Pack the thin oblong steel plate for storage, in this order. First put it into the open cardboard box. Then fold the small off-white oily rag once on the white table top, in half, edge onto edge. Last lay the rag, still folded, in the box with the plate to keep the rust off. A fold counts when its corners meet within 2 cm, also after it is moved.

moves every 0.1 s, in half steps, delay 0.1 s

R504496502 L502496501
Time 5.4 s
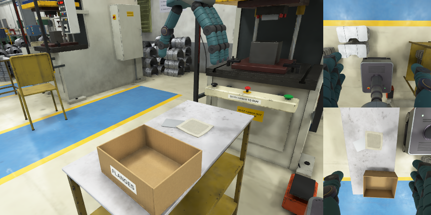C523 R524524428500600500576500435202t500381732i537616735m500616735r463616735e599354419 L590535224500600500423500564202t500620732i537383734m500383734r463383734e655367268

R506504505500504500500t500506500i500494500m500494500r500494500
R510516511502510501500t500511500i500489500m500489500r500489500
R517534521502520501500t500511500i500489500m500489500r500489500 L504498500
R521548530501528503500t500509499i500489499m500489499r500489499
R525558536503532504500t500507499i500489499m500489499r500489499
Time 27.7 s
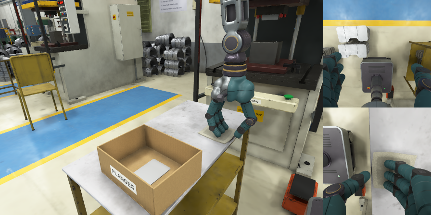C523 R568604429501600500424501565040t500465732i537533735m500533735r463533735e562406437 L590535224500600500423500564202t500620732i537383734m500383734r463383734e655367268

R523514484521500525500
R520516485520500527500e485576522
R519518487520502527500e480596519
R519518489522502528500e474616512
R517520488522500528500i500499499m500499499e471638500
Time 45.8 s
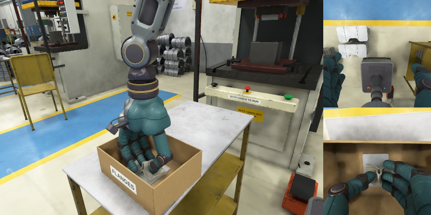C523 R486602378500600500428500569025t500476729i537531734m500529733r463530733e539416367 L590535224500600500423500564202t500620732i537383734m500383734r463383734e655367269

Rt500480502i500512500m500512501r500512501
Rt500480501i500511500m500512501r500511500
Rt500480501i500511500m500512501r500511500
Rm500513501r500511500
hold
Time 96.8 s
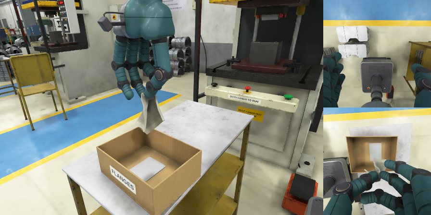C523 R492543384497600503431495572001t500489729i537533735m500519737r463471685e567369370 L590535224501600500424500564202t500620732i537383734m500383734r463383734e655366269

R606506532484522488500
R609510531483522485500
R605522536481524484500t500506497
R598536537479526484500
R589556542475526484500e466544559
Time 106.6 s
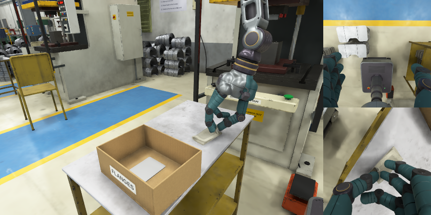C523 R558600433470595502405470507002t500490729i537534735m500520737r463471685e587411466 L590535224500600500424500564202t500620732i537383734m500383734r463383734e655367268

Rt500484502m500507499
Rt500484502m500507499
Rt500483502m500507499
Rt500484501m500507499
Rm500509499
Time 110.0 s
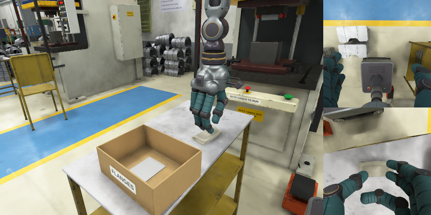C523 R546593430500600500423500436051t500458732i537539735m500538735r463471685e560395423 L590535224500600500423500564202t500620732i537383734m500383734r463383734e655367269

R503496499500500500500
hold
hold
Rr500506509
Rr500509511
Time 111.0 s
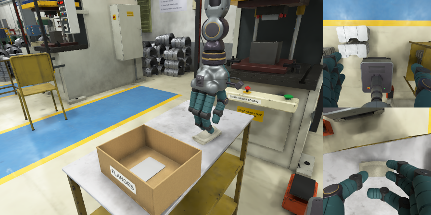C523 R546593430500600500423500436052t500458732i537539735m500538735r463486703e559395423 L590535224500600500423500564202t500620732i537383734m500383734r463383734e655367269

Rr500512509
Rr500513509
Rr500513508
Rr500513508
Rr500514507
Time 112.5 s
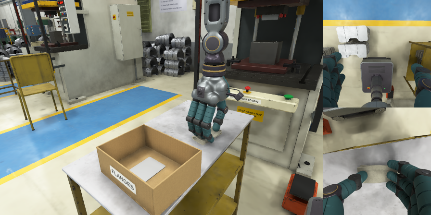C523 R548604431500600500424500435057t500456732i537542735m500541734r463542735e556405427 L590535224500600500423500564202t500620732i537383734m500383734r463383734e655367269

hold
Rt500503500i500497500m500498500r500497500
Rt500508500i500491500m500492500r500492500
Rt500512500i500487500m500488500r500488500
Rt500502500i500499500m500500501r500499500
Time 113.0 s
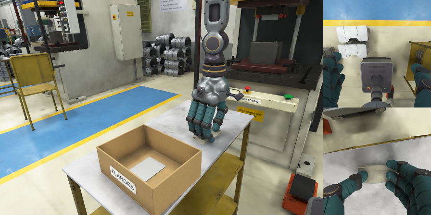C523 R548604431500600500424500435045t500462732i537535735m500535734r463535735e556405427 L590535224500600500423500564202t500620732i537383734m500383734r463383734e655367269

Rt500511497i500495498m500496499r500495499
Rt500521493i500489496m500490497r500489497
R502500501t500528490i500483496m500485496r500484496
Ri500487497
Rt500512496i500492498m500491498r500492498
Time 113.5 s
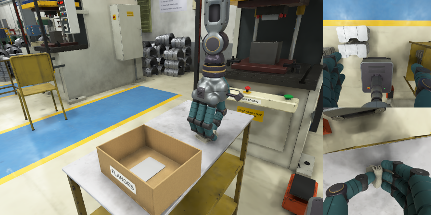C523 R548604431500600500424500435012t500484725i537521731m500524732r463522731e556406427 L590535224500600500423500564202t500620732i537383734m500383734r463383734e655367269

Rt500503501i500497500m500494500r500496500
Rt500497503i500501501m500496500r500500501
Rt500494504i500503502m500498501r500503502
Rt500496503i500502502m500497500r500502502
hold
Rt500497502m500498500r500501501
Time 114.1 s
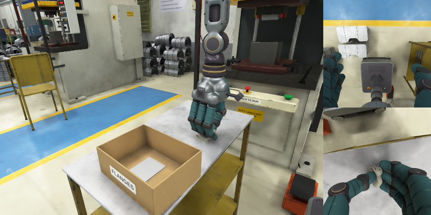C523 R548604431500600500424500435012t500482728i537520733m500522733r463520733e556406427 L590535224500600500423500564202t500620732i537383734m500383734r463383734e655367269

Rt500502504i500504502m500493501r500504502
Rt500517496m500485494
Rm500485494
Rm500485493
Rm500485494
hold
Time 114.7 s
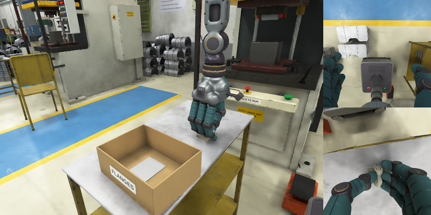C523 R548604431500600500424500435006t500487730i537523735m500522734r463523734e556406427 L590535224500600500423500564202t500620732i537383734m500383734r463383734e655367269

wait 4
R501482498
R501464498
R496450494500504500500
R491448487500512500500
R477442478501522498500
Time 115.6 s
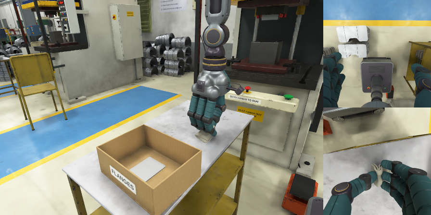C523 R547597430499600500422499437006t500487730i537523735m500522734r463523735e558400426 L590535224501600500423500564202t500620732i537383734m500383734r463383734e655367269

R469438472501532498500
R462434464499536497500
R462434462498538499500
R460438463500538500500e498460420
R459442461501536498500e494466413
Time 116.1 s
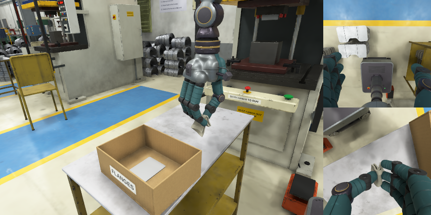C523 R537581422500600500407499464006t500487730i537523735m500522734r463523735e561386413 L590535224500600500424500564202t500620732i537383734m500383734r463383734e655367269

R454448456501536498500e493476415
R452456456501536498500e492484419
R451466453500538500500e486494421
R448472451500538500500e484502422
R445482448500536500500
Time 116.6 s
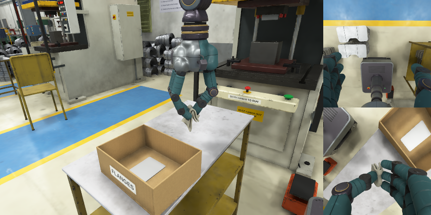C523 R525569411500600499400500498006t500487730i537523735m500522734r463523735e560378393 L590534224500600500423500564202t500620732i537383734m500383734r463383734e655367269

R443488447500536500500
R441492446502536501500
R441494446502536501500
R440494443502536501500
R440494445499536502500
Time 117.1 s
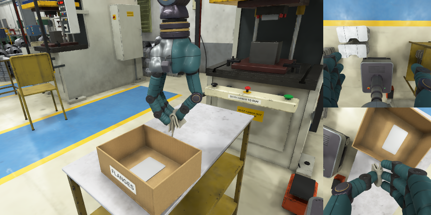C523 R506567395501600500406501535006t500487730i537523735m500522734r463523735e555383370 L590535224500600500423500564202t500620732i537383734m500383734r463383734e655366269

R440496443499536502500
R441496446501536503500
R443494447501534503500
R448494451501532503500
R460496463501524503500
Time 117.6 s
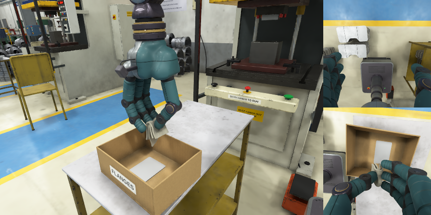C523 R492567382501600500421501561006t500487730i537523735m500522734r463523735e553389356 L590535224500600500423500564202t500620732i537383734m500383734r463383734e655366269

R473496474499516502500
R490496489499508502500
hold
hold
R504496502
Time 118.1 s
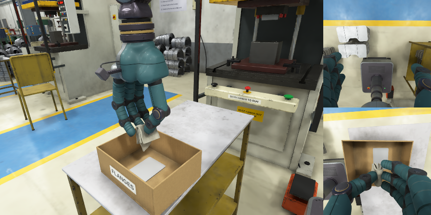C523 R486567377501600500428501569006t500488730i537523735m500522734r463523735e552393350 L590535224500600500423500564202t500620732i537383734m500383734r463383734e655366269

R502496501499500502500
hold
hold
hold
R494510508
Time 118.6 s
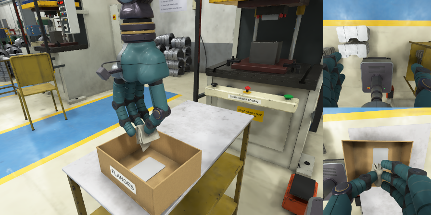C523 R486567377500600500428500569006t500488730i537523735m500522734r463523735e552393350 L590535224500600500423500564202t500620732i537383734m500383734r463383734e655366269

R483530517
R474554527
R467566533
R471568528
R483560518e474566508
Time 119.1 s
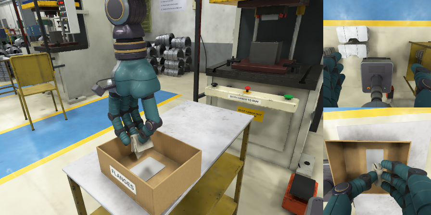C523 R479582384502600500428502569006t500488730i537523735m500522734r463523735e544408354 L590535224500600500423500564202t500620732i537383734m500383734r463383734e655366269

R502546501
R518536486
R526528477
R532526475
R530524474
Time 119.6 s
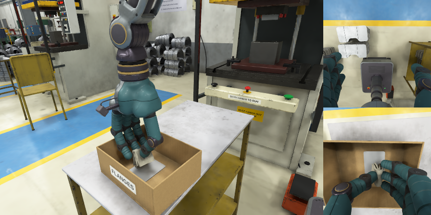C523 R482592381501600500428501569006t500488730i537523735m500522734r463523735e542414354 L590535224500600500424500564202t500620732i537383734m500383734r463383734e655366269

R528522478
R521522483
R515524487
R506524496
R498520504
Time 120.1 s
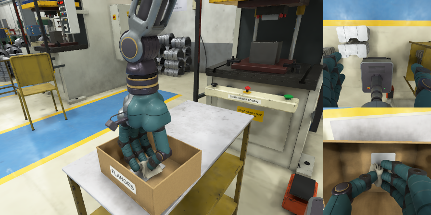C523 R487600377500600500428500569006t500488730i537523735m500522734r463523735e541418352 L590535224500600500423500564202t500620732i537383734m500383734r463383734e655366269

R499510506
R501500503
hold
hold
Rt500484502i500508499m500509500r500509500
Rt500485501r500508499
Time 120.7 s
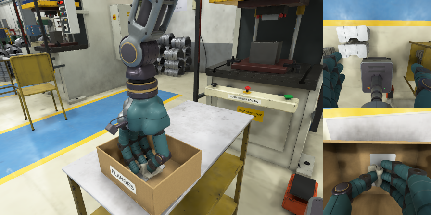C523 R486602377500600500428500569008t500486729i537525734m500523733r463524734e541420352 L590535224500600500423500564202t500620732i537383734m500383734r463383734e655367269

Rt500484502i500509500m500510501r500509500
Rt500483502i500511501m500512502r500511501
Rt500482501i500511500m500512501r500512501
Rt500482501i500511500m500512501r500512501
Rt500482500i500511500m500512501r500512501
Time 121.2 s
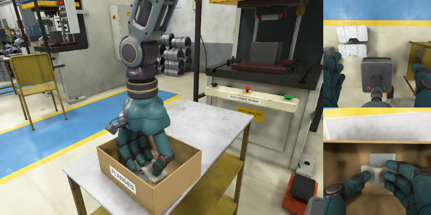C523 R486602377500600500428500569048t500461732i537541734m500537734r463539734e541420352 L590535224500600500423500564202t500620732i537383734m500383734r463383734e655367269

Rt500485501i500511501m500512501r500512501
Rt500490500i500508500m500512500r500511500
Rt500494500
Rm500506501
hold
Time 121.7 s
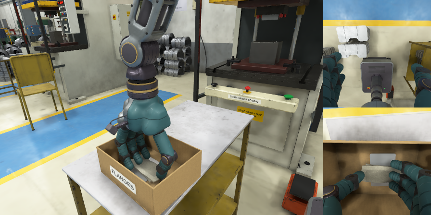C523 R486602377500600500428500569075t500446732i537551734m500549734r463551734e541420352 L590535224500600500423500564202t500620732i537383734m500383734r463383734e655367269

hold
R502480501
R502458501
R502428501
R504408502
R503394499
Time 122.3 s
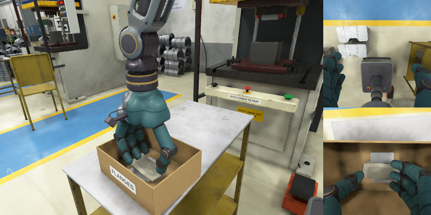C523 R486595377500600500428500569077t500446732i537551734m500551735r463552734e543413352 L590535224501600500423501564202t500620732i537383734m500383734r463383734e655367269

R505392498
R518392500e536432479
R535398501
R554412499
R564428499
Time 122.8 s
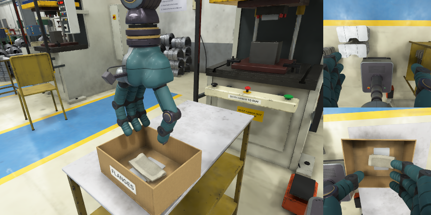C523 R491565377499600500428499569077t500446732i537552734m500551735r463552734e556386351 L590535224501600500423501564202t500620732i537383734m500383734r463383734e655366269

R557448500
R539464501
R522482499
hold
hold
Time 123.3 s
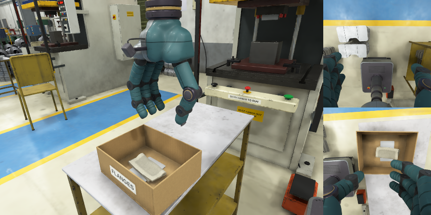C523 R501556377499600500428500569077t500446732i537552734m500551735r463552734e562377351 L590535224500600500423500564202t500620732i537383734m500383734r463383734e655367269

hold
hold
hold
hold
R502494501
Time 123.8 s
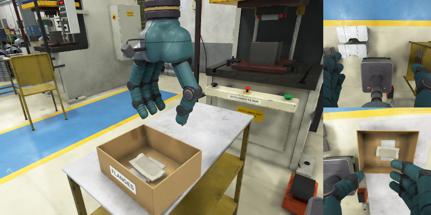C523 R501556377500600500428500569077t500446732i537552734m500551735r463552734e562378351 L590535224500600500423500564202t500620732i537383734m500383734r463383734e655366269

hold
hold
hold
hold
hold
hold
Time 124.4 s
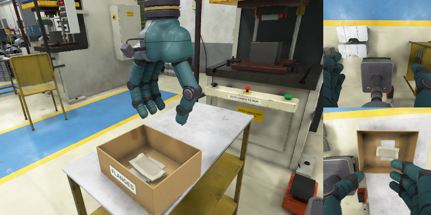C523 R501556377500600500428500569077t500446732i537552734m500551735r463552734e562378351 L590535224500600500423500564202t500620732i537383734m500383734r463383734e655366269

hold
hold
hold
hold
hold
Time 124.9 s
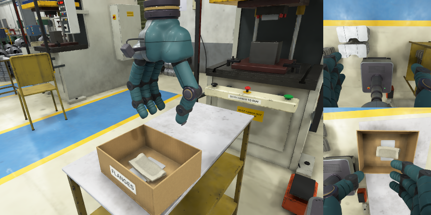C523 R501556377500600500428500569077t500446732i537552734m500551735r463552734e562378351 L590535224500600500423500564202t500620732i537383734m500383734r463383734e655366269

done
